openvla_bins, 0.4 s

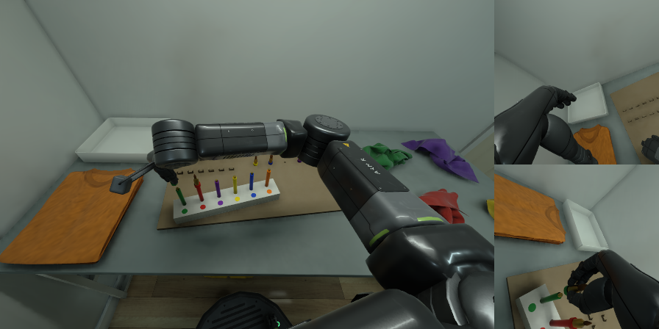R -209 38 494, 0 60 80, -75 -53 40, 6, tips 15 36 124, 24 56 125, 6 57 125, -10 42 56, -22 42 51. L -296 -261 244, -1 69 72, 29 69 -66, 96, tips 15 12 123, 21 -106 124, 4 -106 125, -13 -107 122, -28 -104 102. Base. Head -17 44. Camera 1373, 2 -69 -72

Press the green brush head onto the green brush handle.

129 128 128 128 128 128 0 128 128 128 128 128 128 128 128 128 128 128 128 128 128 128 128 128 128 128 128 128 255 128 128 128 128 128 128 128 128 128 128 128 128 128 128 128 128 128 128 128 128
